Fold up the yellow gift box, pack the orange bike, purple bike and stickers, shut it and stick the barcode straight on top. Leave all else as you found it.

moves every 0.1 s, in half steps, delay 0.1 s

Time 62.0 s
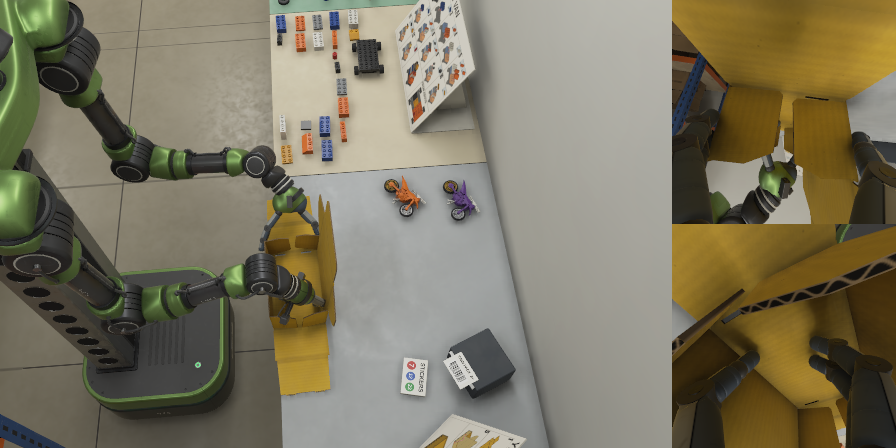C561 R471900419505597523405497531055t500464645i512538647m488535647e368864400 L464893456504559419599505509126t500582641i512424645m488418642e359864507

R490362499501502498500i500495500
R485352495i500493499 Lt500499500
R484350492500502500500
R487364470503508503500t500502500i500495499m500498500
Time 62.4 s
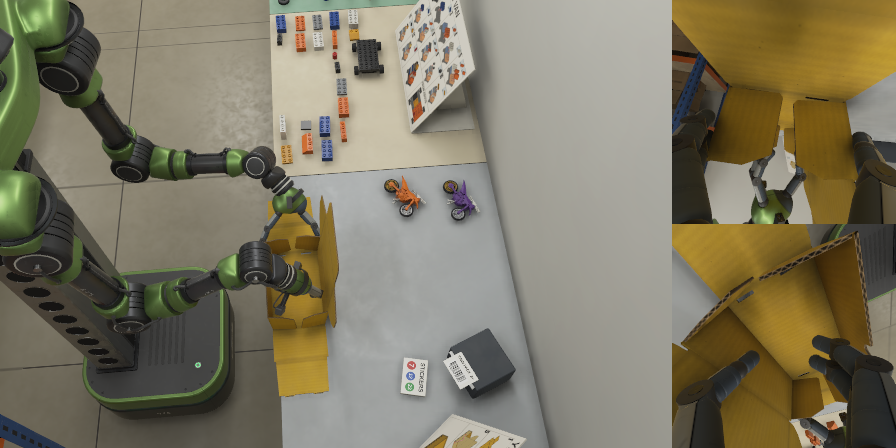C561 R469879419506597523405498533054t500464645i512536647m488535647e374863401 L464893455504559419600505508126t500583641i512420643m488418642e358864507

R491394434510516508500t500504500i500498500m500497500
R492430396517524512500t500502500i500498500
R496460368522528516500t500506499i500495499m500495499 Lt500498501
R498480354526530517500t500513497i500489498m500490498 L498498499t500497501m500502501
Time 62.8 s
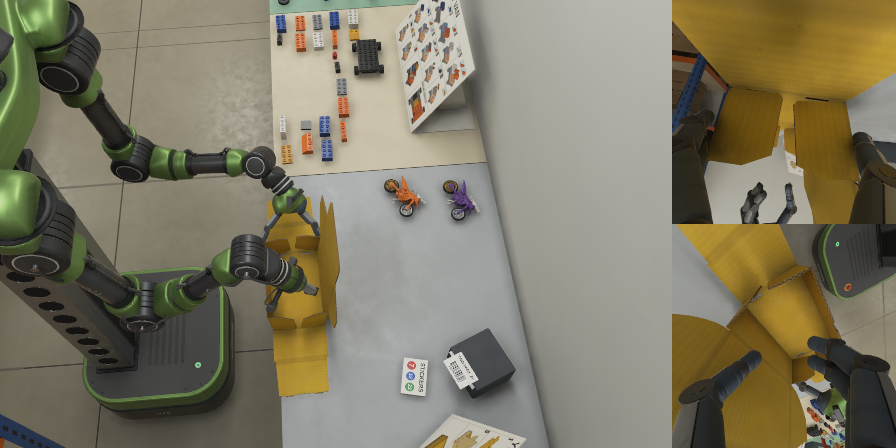C561 R468863411505596527408494539049t500467645i512534647m488533647e381862399 L464893455504559419600505508126t500583641i512420643m488418642e358864507

R500490348526532517500t500501500i500499500m500499500 Li500501500
R498492348526534517500t500506499i500495500m500495500 Lm500503502
R498492348526534517500t500498502i500500501m500500501 Lt500495502i500503501m500505502
R498494348525534519500t500504500i500497500m500497500 Lt500492504i500505502m500507503
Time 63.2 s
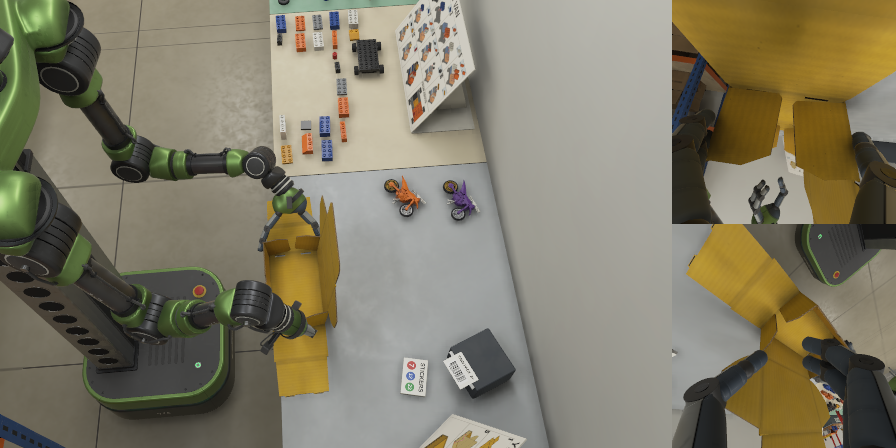C561 R469861388502592540417479552037t500473644i512528646m488527646e388859391 L464893455504559419599505508126t500582641i512421643m488417642e358864507

R500498348527536520500t500500501i500499501m500499501 Lt500491505i500506503m500509504
R502512361531540521500t500504500i500496500m500496500 Lt500491504i500506503
R506534388536548525500i500496500m500496500 Lm500508504
R508556420541554528500t500504500i500495500m500495500 Lt500493503i500509504m500508504
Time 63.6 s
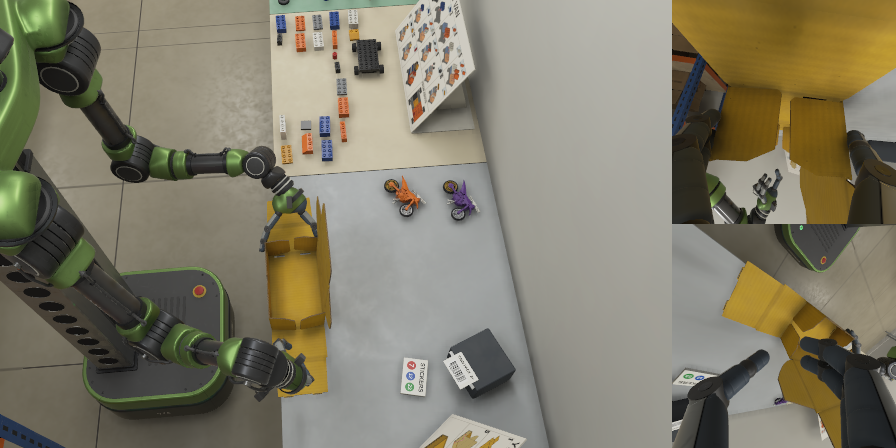C561 R470861362502583556435459563030t500476645i512524646m488524646e394854376 L464893455504559419600505508126t500576644i512426645m488422644e358864507

R511574449544560532500t500504500i500496500m500495500 Lt500496502i500507503m500506503
R513584468546562532500t500504500i500496500m500495500 Lt500497502i500504502m500505502
R515590480546562532500t500504500i500496500m500495500 Lt500498501i500501501
R511596491543556529500t500504500i500496500m500495500 Lt500499501m500503502
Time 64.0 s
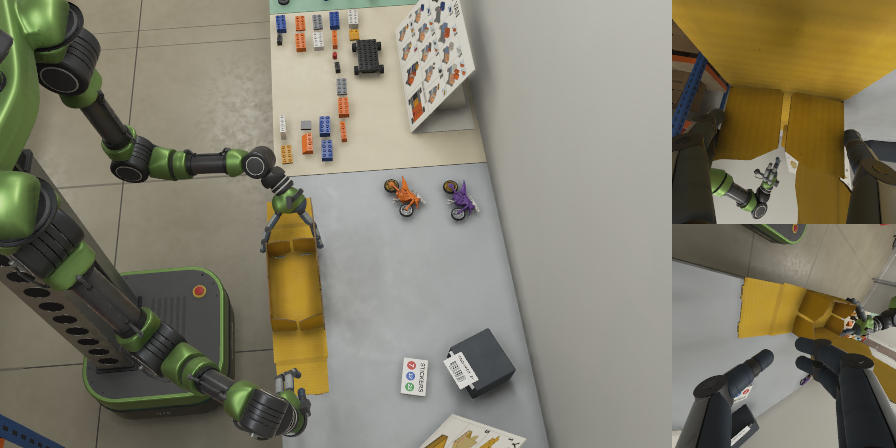C561 R472872353509567573465433566020t500481645i512519646m488518646e395853371 L464893455504559419600505508126t500575645i512428647m488424645e358864507

R508606507536548525500t500504500i500496500m500495500 Li500501501
R503598518526534517500t500504500i500496500 Li500501500
R500572519515522511500t500501500i500499500m500499500 Lt500498501m500504501
R500540513t500506498i500495498m500495498 Li500500499
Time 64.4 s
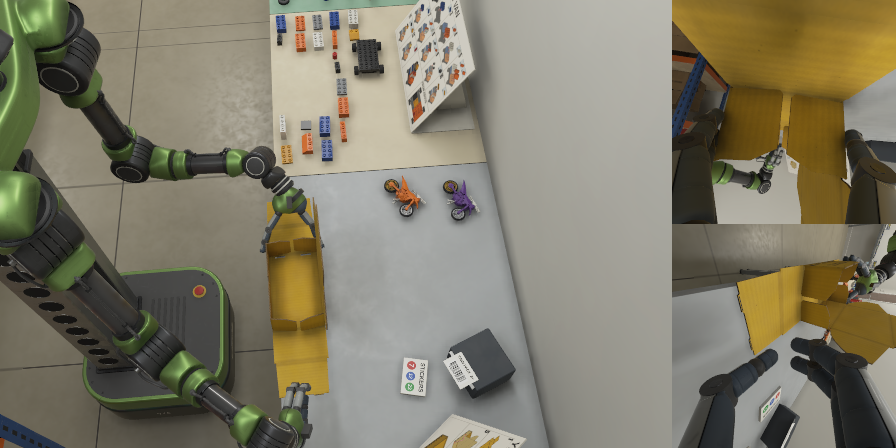C561 R474888354520554582491418556011t500486645i512515646m488513646e392854371 L464893455504559419600505508126t500576645i512428647m488423646e358864507

Rt500501500i500498500m500499500
Rt500502499i500498499m500498499
Rt500506497i500495498m500495498 Lt500498501
Rt500499500i500501500m500501500 Li500499501
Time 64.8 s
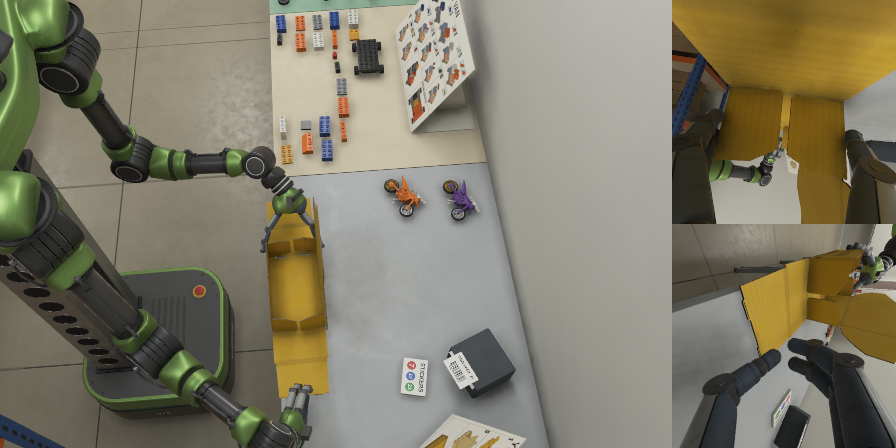C561 R474892355522553582494417555006t500488644i512513646m488511646e392854371 L464893455504559419600505508126t500576645i512427646m488424645e358864507

Rt500502500i500498500m500498500
Rt500505498i500496499m500496499
Rt500507497i500494498m500494498 Li500501500
Rt500495503i500502502m500504502
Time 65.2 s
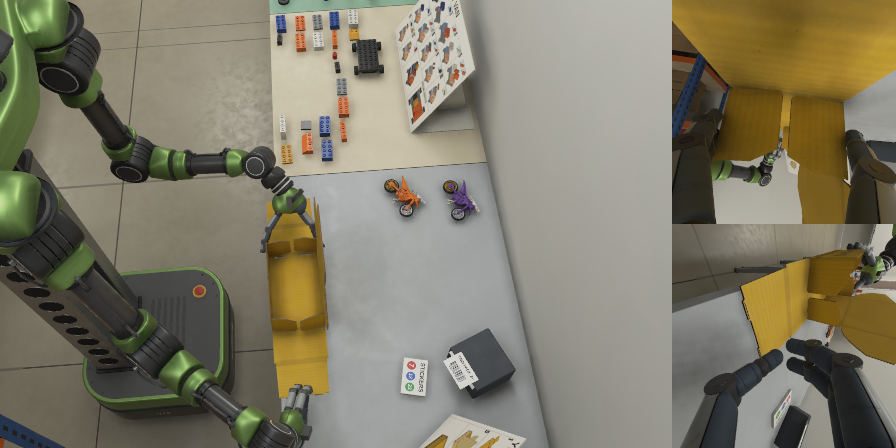C561 R474892355522553582494417555000t500493642i512509644m488507645e392854372 L464893455504559419599505509126t500577645i512426647m488424645e358864507

R497496503t500492504
hold
hold
Ri500501500m500501500
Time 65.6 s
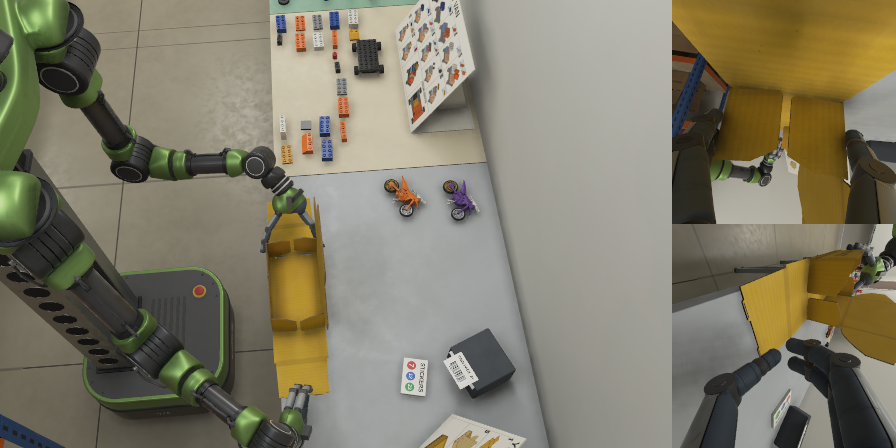C561 R474892355522553582494417555007t500487645i512511647m488512647e392854372 L464893455504559419600505508126t500577645i512427647m488424645e358864507

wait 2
R493500515494500500500t500498500i500503500m500502500
R489504528487500500500t500496500i500504500m500504500
R485506539481498500500t500496500i500504500m500504500
R484506543479498499500t500496500i500504500m500504500
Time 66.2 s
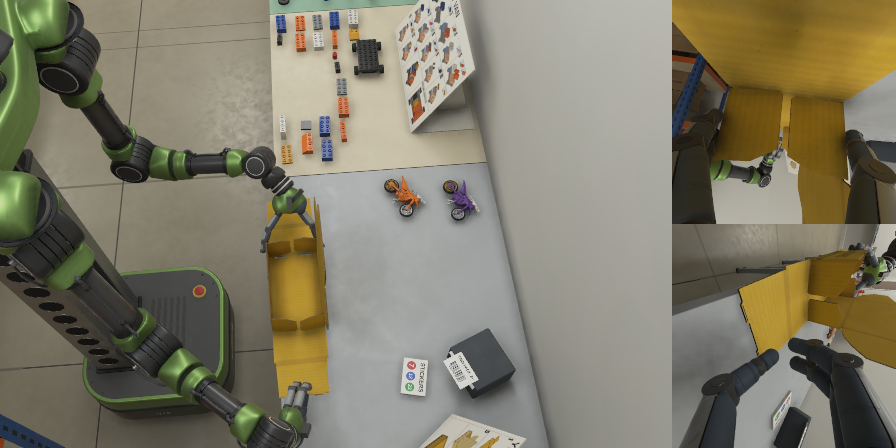C561 R473892357522555580494418557011t500485645i512514647m488514647e391855373 L464893455504559419600505508126t500577645i512427647m488423645e358864507

R484506543479498499500t500496500i500504500m500504500
R484506543479498499500t500496500i500504500m500504500
R484506543479498499500t500496500i500504500m500504500
R484508541481498500500
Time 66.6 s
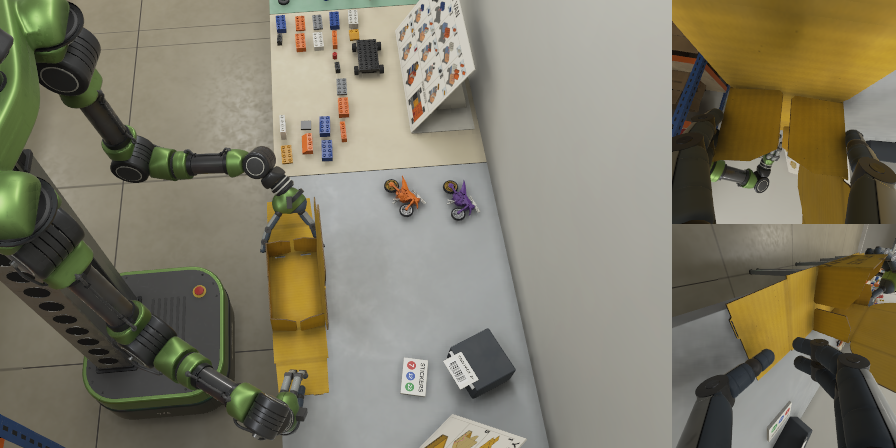C561 R470894364521565573493427568022t500480646i512519647m488519647e385859381 L464893455504559419600505508126t500577645i512427647m488424645e358864507

R487510532
R492512518
R496514507
R497514501498500499500 Lt500498500m500503501
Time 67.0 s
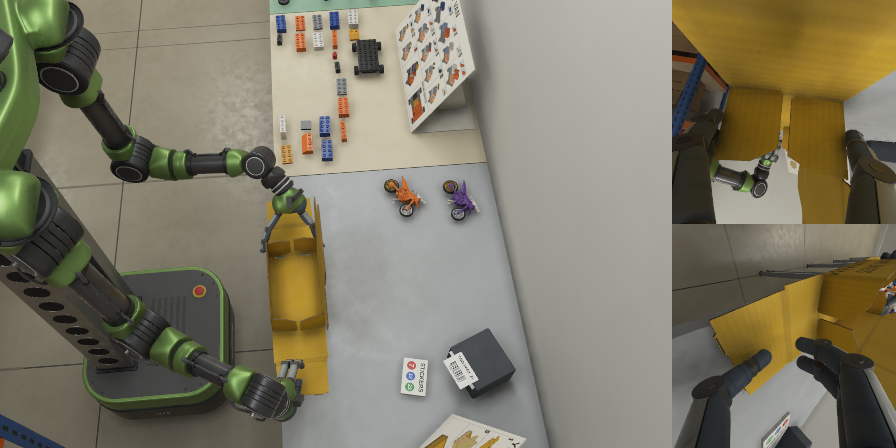C561 R469895368521570568493431572026t500478646i512521647m488521647e382860384 L464893455504559419600505508126t500577645i512427647m488424645e358864507

L497498508t500499500m500501500
L498498512t500501500i500499500m500499500
L496496518t500502499i500497499m500498499
L496494524t500503498i500496498m500497498
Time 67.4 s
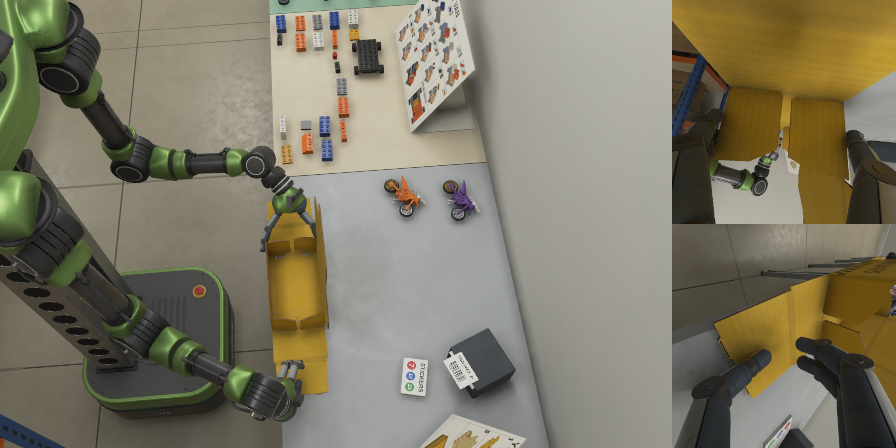C561 R469897368521570568493432573026t500478646i512521647m488521647e381861385 L464893456504559419600505508126t500579644i512426647m488421644e358864507

L494486551t500503498i500496498m500497498
L490476575t500499501i500506501m500501501
L480458565508490503500t500499500i500513501m500501500
L470444539515480505500t500499500i500511501
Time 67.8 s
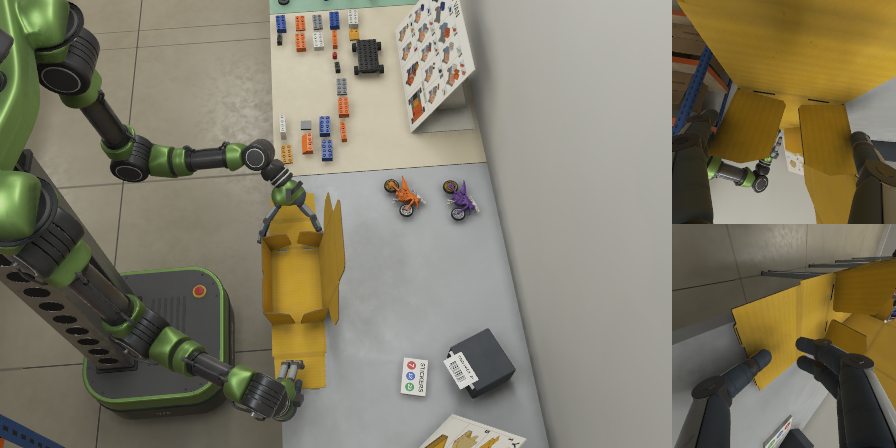C561 R469897368521570568493432573026t500478645i512521647m488521647e381861385 L463891464504559419599505509126t500581643i512427646m488419643e356864508

L463434509523472508500i500512500
R497498501 L460428493527468509500i500512500m500499500
L465428478530466510500t500501499i500512500m500498499
L475432466534466511500i500512500
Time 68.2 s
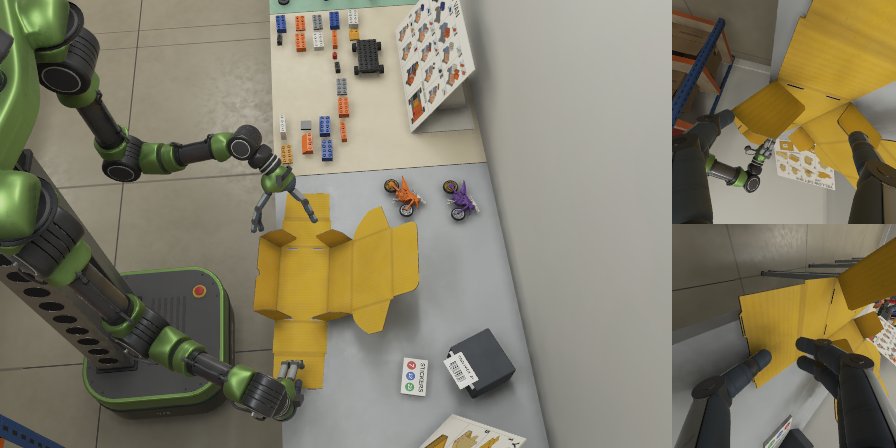C561 R469897368521570568493432573026t500478645i512521647m488521647e381861385 L458882466511567427597507521126t500580642i512441647m488419642e351865508

L491446451538470513500t500502499i500512500
L506458439540476513500t500503499i500512500
L517472430540480513500t500503499i500512500
L523482425538484513500t500496502i500503500m500504502
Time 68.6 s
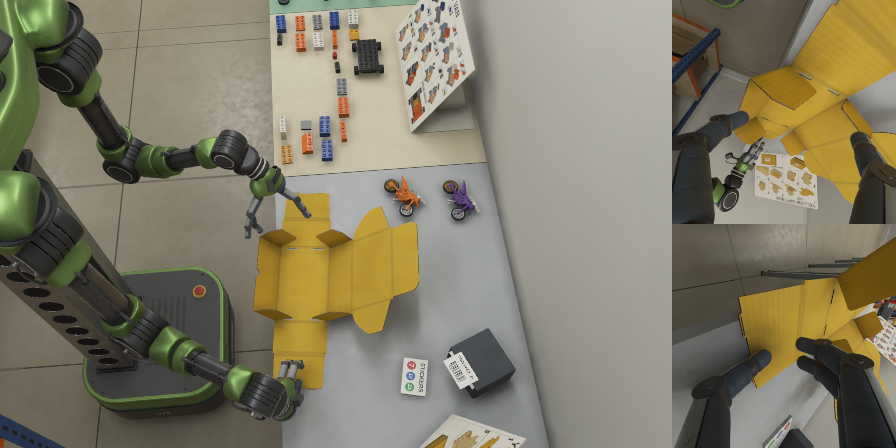C561 R469897368521570568493432573026t500478645i512521647m488521647e381861385 L457873459517583446591508540126t500583641i512457647m488418642e360864504

L526488422537488510500t500481507i500510499m500514506
L526490422537490510500t500492505i500505500m500506504
L525490426534490511500t500492502m500509503
L523490432532490511500t500489499m500512501
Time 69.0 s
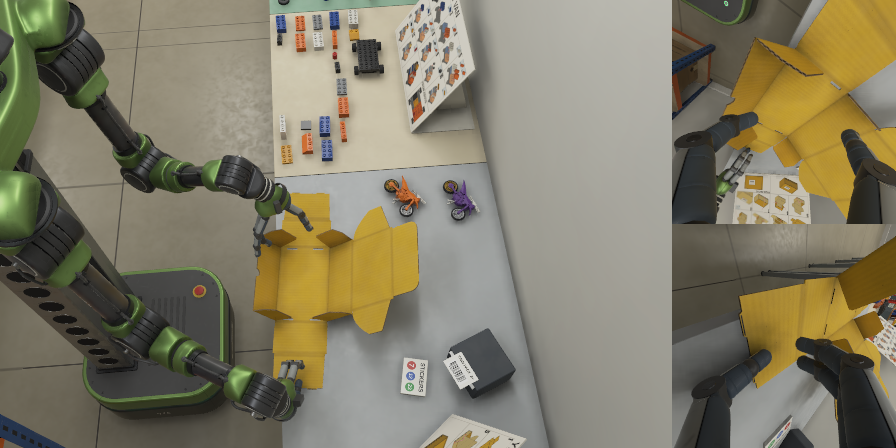C561 R469897368521570568493432573026t500478645i512521647m488521647e381861385 L461872448514592463588505547109t500572646i512465646m488426646e370862497

L515492448525492508500t500490499m500513500
L509494467515496505500t500490499m500512500
Lt500489500m500511500
Lt500488500m500512500
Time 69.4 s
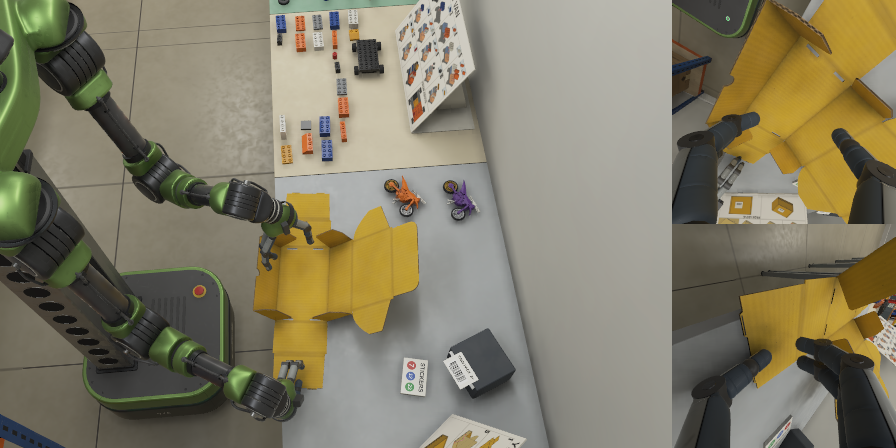C561 R469897368521570568493432573026t500478645i512521647m488521647e381861385 L464871439511597478586502552089t500560645i512466647m488441647e381857486

Lt500488500m500512500
Lt500488500m500512500
Lt500488500m500512500
Lt500489500m500512500
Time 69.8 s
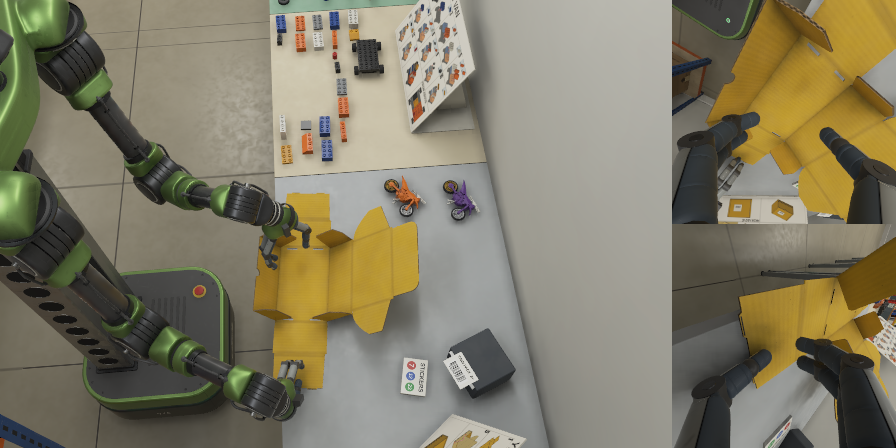C561 R469897368521570568493432573026t500478645i512521647m488521647e381861385 L464871439510597479586502552070t500547645i512466647m488454647e381856486

Lt500489499i500509499
Lt500498500i500499500m500502500
Lt500494499i500503499m500505499
L496498505t500501500i500496500m500501500
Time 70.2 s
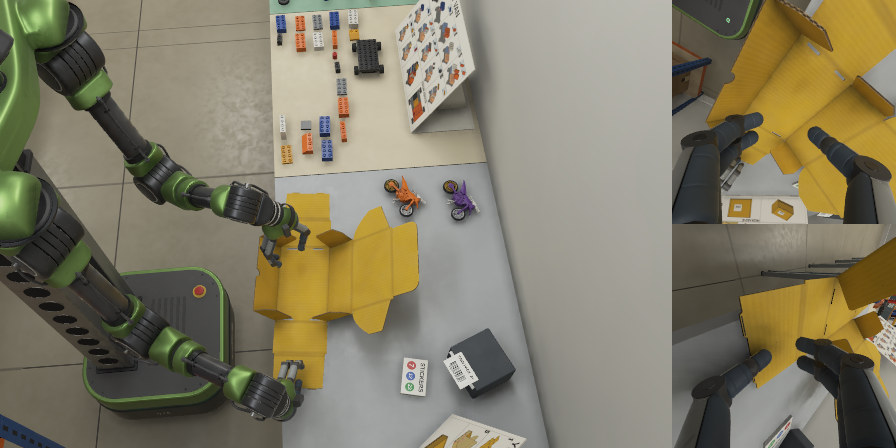C561 R469897368521570568493432573026t500478645i512521647m488521647e381861385 L464871438510597479586502552051t500535645i512468646m488465646e381856486

hold
hold
hold
hold
L520520511500506500500
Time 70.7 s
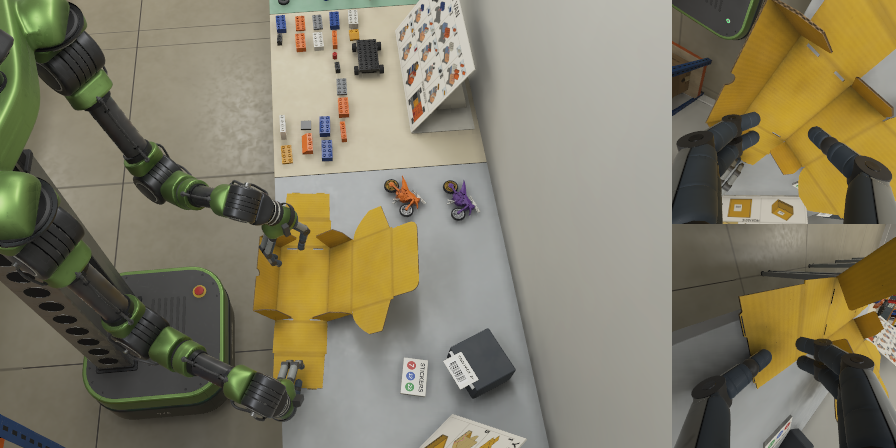C561 R469897368521570568493432573026t500478645i512521647m488521647e381861385 L464871439510597479586502552052t500535645i512466646m488466647e381857486

Rt500498500i500502500m500502500 L540542520500514500500
R497492495 L552564526500518500500
R496484488t500496500i500504500m500504500 L552574528500518500500
R494478481t500496500 L541584522501514498500
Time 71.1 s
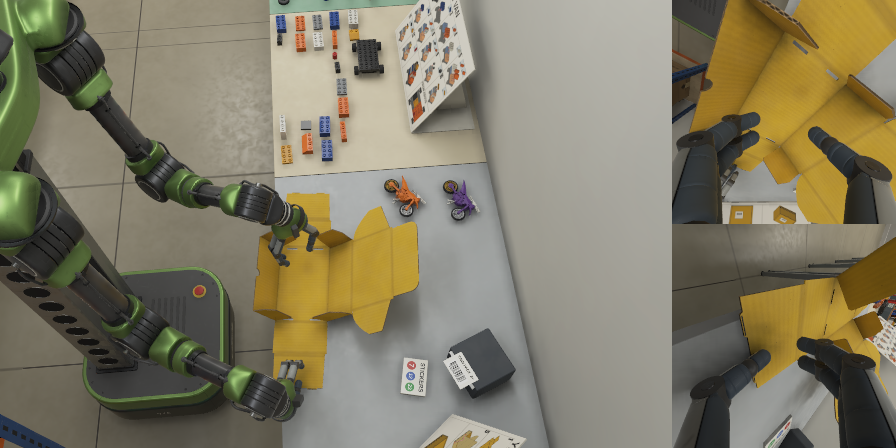C561 R469897368521570568493432573029t500476645i512523647m488523647e381861385 L470878441508597478589503546053t500535645i512466646m488466647e382856487

R492476478t500496500i500504500m500504500 L528590518501510498500
R492474478t500497500i500503500m500503500 L513594511
R488476479t500497500i500504500m500504500 L506592506
R476478477504502499500t500497500i500504500m500504500 L501574503
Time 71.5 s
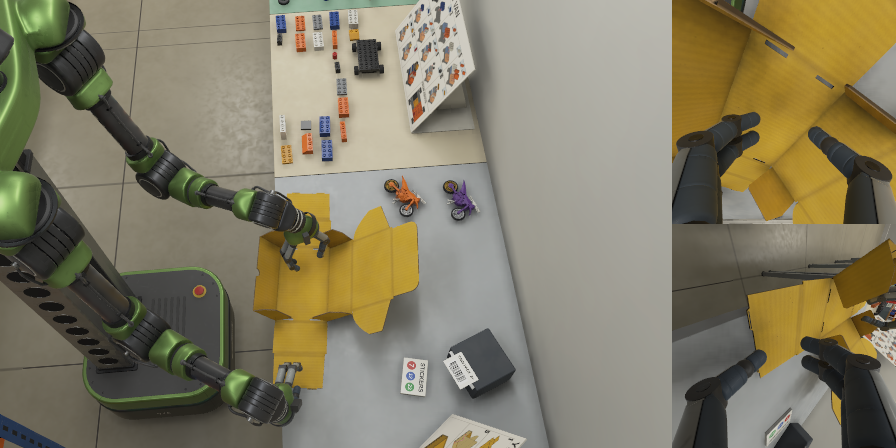C561 R468893364521570568493432573039t500471646i512527647m488527647e382860383 L475894444507597478591502541053t500535645i512466646m488466647e381857490

R461480477510502501500t500497500i500504500m500504500 L497550501
R449482475515504501500t500496500i500504500m500504500 L488526498498498499500
R444484471515504501500t500496500i500503500m500503500 L480512496498496499500
R446496472515504501500t500496500i500504500m500504500 L473504493498492499500i500499501
